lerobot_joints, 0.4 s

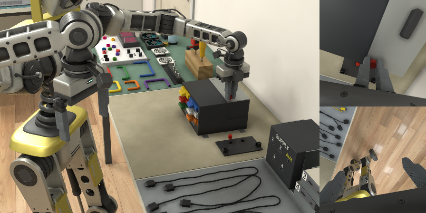R joints 11 115 16 118 -54 100 -131, 290 -349 413, 0 0 -100, -29 -96 0, 110. L joints 66 54 -67 80 -104 90 -26, 499 362 146, 0 0 -100, 74 67 0, 12. Torso joints 473. Base. Camera 691 -1079 931, -26 82 -50, 95 31 1
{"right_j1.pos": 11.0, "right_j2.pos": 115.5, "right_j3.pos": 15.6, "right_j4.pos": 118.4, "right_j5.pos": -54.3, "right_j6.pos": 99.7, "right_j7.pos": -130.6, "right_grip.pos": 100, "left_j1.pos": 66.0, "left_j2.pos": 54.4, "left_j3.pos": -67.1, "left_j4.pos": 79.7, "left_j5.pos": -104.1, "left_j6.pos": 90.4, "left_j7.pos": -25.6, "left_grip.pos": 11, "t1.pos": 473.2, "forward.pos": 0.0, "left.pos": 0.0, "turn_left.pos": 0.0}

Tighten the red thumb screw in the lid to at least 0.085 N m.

{"right_j1.pos": 11.0, "right_j2.pos": 115.5, "right_j3.pos": 15.6, "right_j4.pos": 118.4, "right_j5.pos": -54.3, "right_j6.pos": 99.7, "right_j7.pos": -130.6, "right_grip.pos": 100, "left_j1.pos": 67.7, "left_j2.pos": 54.7, "left_j3.pos": -69.8, "left_j4.pos": 79.6, "left_j5.pos": -102.8, "left_j6.pos": 89.3, "left_j7.pos": -81.1, "left_grip.pos": 5, "t1.pos": 473.2, "forward.pos": -0.2, "left.pos": 0.1, "turn_left.pos": 0.0}
